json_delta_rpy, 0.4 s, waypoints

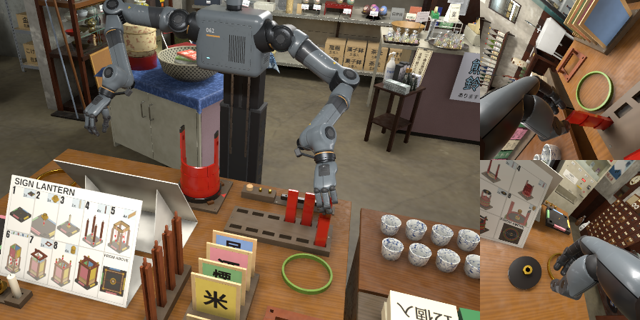R 495 -372 208, 0 0 -100, 94 -34 0, 17, tips 17 30 123, 25 64 125, 6 63 125, -13 40 67. L 583 536 181, 3 35 -94, -99 -9 -6, 22, tips 17 -28 123, 25 -66 125, 6 -66 125, -13 -41 66. Base. Camera 1619 616 938, -81 -29 -51, -36 93 4

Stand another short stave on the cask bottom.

{"right": {"position": {"x": 0.1, "y": 0.0, "z": -0.1}, "thumb": {"thumb_x": -0.1, "thumb_y": 0.0, "thumb_z": -0.2}, "index": {"index_x": 0.4, "index_y": 0.7, "index_z": 0.4}, "middle": {"middle_x": 0.0, "middle_y": 0.1, "middle_z": 0.0}, "ring": {"ring_x": -0.1, "ring_y": 0.0, "ring_z": 0.1}}, "left": {"position": {"x": -0.9, "y": -0.8, "z": -25.8}, "rotation": {"roll": 0.0, "pitch": 0.1, "yaw": -0.1}, "thumb": {"thumb_x": 0.3, "thumb_y": 0.2, "thumb_z": 0.0}, "index": {"index_x": -0.3, "index_y": 0.3, "index_z": -0.8}, "middle": {"middle_x": 0.0, "middle_y": -0.1, "middle_z": 0.0}, "ring": {"ring_x": -0.2, "ring_y": -0.1, "ring_z": -0.5}}}
